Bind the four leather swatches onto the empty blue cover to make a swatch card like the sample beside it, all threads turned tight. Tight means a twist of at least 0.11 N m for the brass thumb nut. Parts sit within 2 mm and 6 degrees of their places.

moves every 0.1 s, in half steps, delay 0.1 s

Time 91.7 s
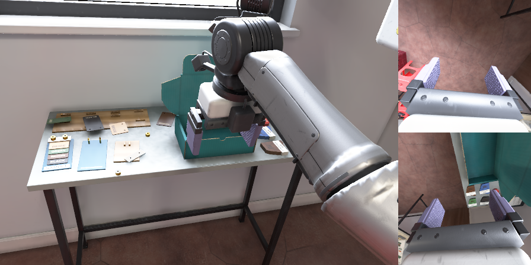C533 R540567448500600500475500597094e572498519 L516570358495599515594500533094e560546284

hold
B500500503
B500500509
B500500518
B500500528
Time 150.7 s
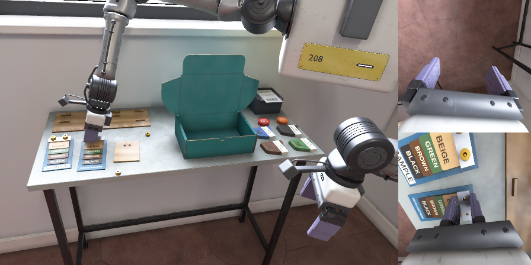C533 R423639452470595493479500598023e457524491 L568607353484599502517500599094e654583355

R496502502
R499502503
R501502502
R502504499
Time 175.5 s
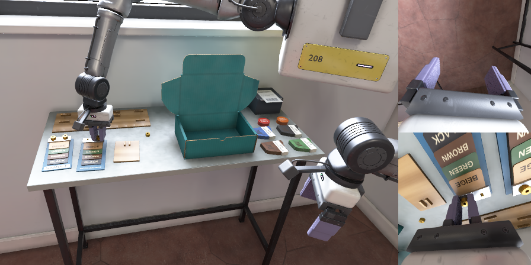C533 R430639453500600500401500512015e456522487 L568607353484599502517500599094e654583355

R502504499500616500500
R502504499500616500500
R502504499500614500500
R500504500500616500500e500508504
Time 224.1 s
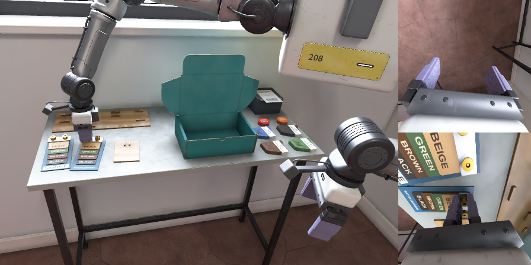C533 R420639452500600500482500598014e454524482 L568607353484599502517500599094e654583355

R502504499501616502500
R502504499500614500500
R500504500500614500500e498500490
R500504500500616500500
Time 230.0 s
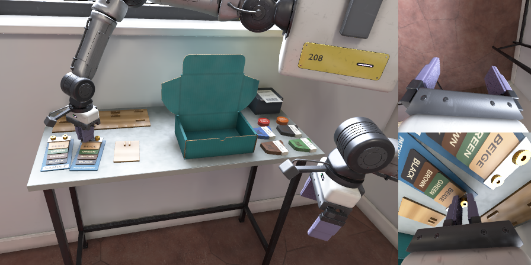C533 R420639452500600500426500567014e455526483 L568607353484599502517500599094e654583355

R502508499500612500500
R502508499500604500500e497502488
R502508499498566501500e498500490
R502508499500526500500e499506498
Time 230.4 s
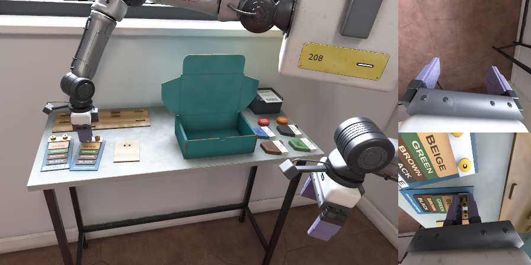C533 R420639452500600500486500599014e454525482 L568607353484599502517500599094e654583355

R502508499500506500500
hold
R502508499500504500500
R502510499500524500500
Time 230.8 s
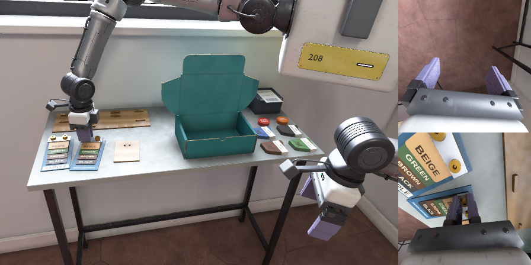C533 R420639452500600500497500600014e454525482 L568607353484599502517500599094e654583355

R502512499500548500500
R502512499500558500500
R502510499498560501500
R502510499498562501500
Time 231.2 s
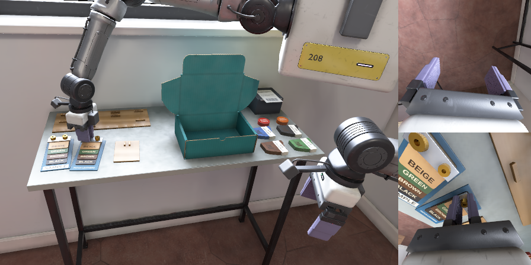C533 R420639452500600500530500595015e454525482 L568607353484599502517500599094e654583355

R502510499500558500500
R502508499500538500500
hold
hold
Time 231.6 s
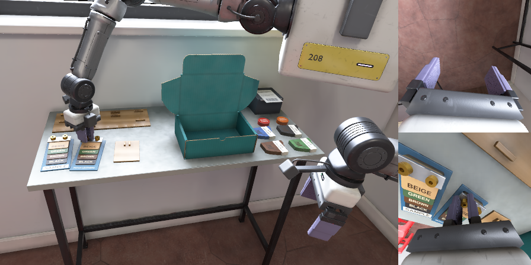C533 R420640452500600500559500581014e454525481 L568607353484599502517500599094e654583355

R502508499500514500500
R502508499500522500500
R504508498500518500500
R504508500
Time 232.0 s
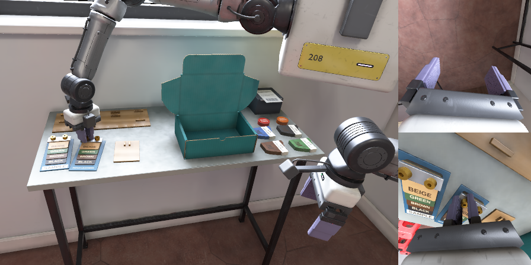C533 R420640452500600500566500575014e454525481 L568607353484599502517500599094e654583355

hold
hold
R502502499500500500500
hold
hold
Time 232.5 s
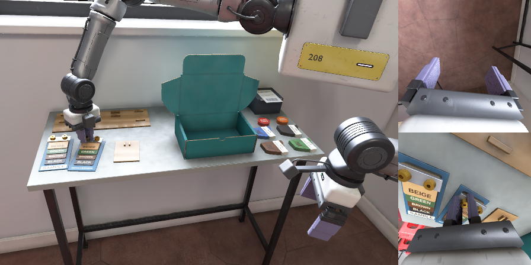C533 R420640452499600500567500574014e454525481 L568607353484599502517500599094e654583355

R503502501
R500500500
hold
hold
R500500500 L503500501
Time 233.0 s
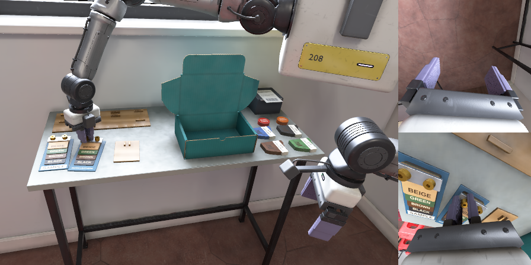C533 R420640452499600500567500574014e454525481 L568607353484599502517500599094e654583355

hold
R502500499500500500510
R500500500500500500506
R500500500
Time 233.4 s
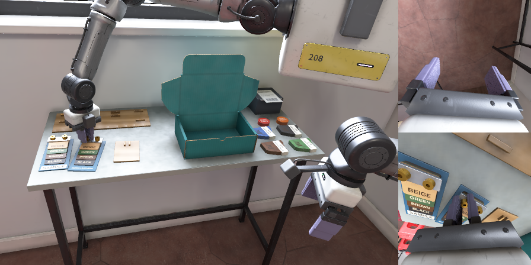C533 R420640452499600500567500574014e454525481 L568607353484599502517500599094e655583355

hold
hold
hold
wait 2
R500490500
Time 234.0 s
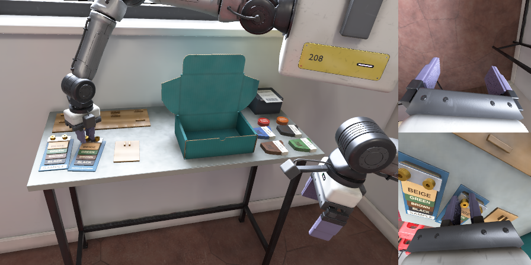C533 R420640452499600500567500574020e454525481 L568607353484599502517500599094e655583355

R503480501499502498500
R507480501
R517486499
R529492501
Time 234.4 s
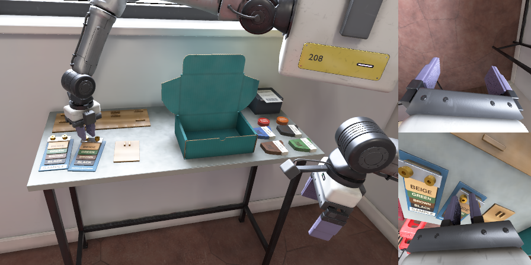C533 R421636452500600500568500573020e454521481 L568607353484599502517500599094e655583355

R538500503
R534504503
R524508501
R511512500
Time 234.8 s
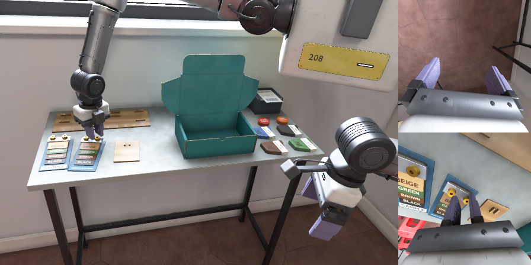C533 R428636452500600500568500573020e455517479 L569607353484599502517500599094e655583355

R503516501
R500512500
hold
hold
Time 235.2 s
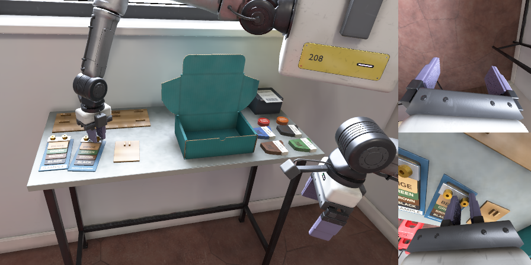C533 R429639453500600500568500573020e454519480 L569607353484599502517500599094e655583355

hold
hold
R502500499501500502480
hold
hold
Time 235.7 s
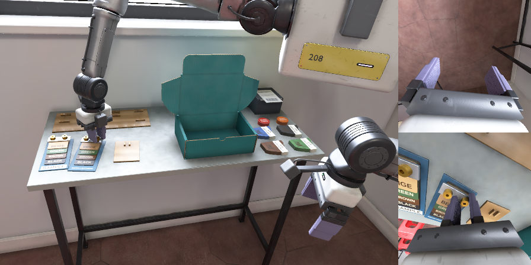C533 R429639452499600500568500573020e454519479 L568607353484599502517500599094e655583355

hold
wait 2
R500502500
R500508500
R500514500500502500500
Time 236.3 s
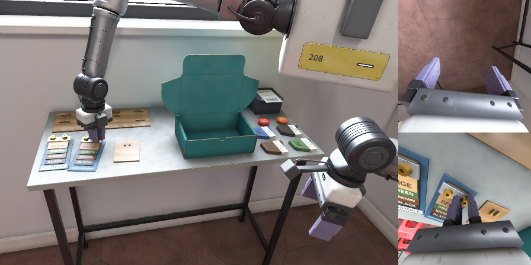C533 R429639452499600500568500573015e454519479 L568607353484599502517500599094e655583355

R500514500500514500500
R502512499500526500500
R502508499500522500500
hold
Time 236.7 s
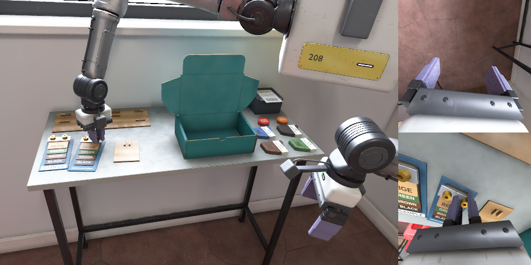C533 R429639452499600500575500566015e454520479 L568607353484599502517500599094e655583355

hold
R502506499500512500500
R502506499500520500500
R502506499500516500500
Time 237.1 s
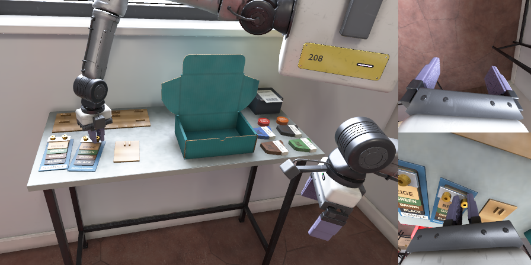C533 R429639452499600500579500561014e454520479 L568607353484599502517500599094e655583355

hold
hold
R502506499500512500500
R502506499500522500500
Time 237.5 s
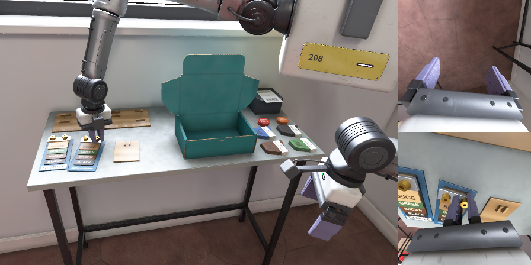C533 R429639452499600501583500555014e454520479 L568607353484599502517500599094e655583355

R502506499500516500500
hold
hold
R502506499498512501500
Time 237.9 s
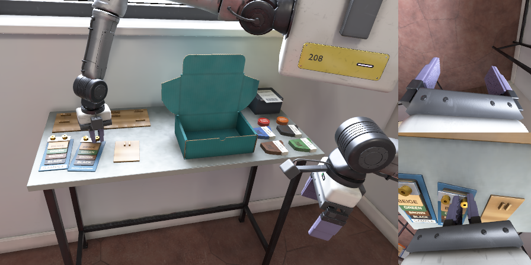C533 R429639452499600501588500547014e454520479 L568607353484599502517500599094e655583355

R502506499498522501500
R502506499499518498500
hold
hold
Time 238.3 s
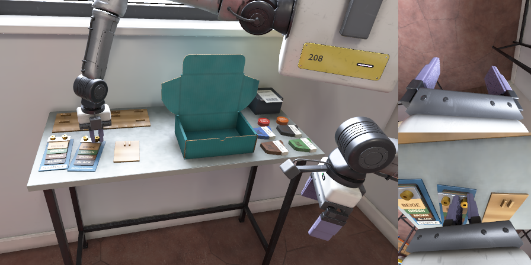C533 R429640452500600500593500537014e454520479 L568607353484599502517500599094e655583355

R502506499500512500500
R502506499500522500500
R502506499500516500500
hold
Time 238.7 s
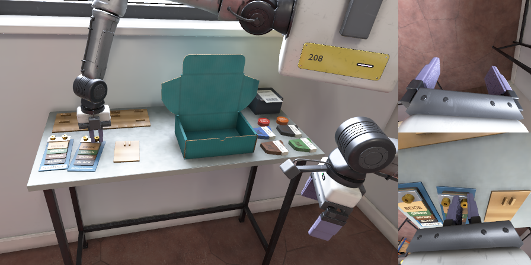C533 R429640452500600500596500530014e454520478 L568607353484599502517500599094e655583355

hold
R502500499
hold
hold
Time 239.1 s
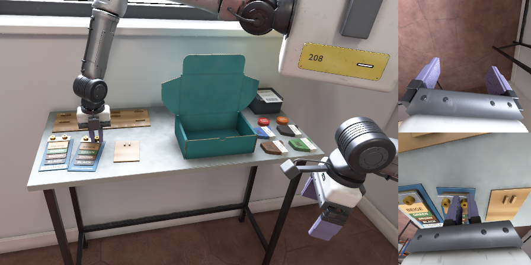C533 R429640452500600500596500527014e454520478 L569607353484599502517500599094e655583355

hold
R500500500500500500510
R500500500500500500506
hold
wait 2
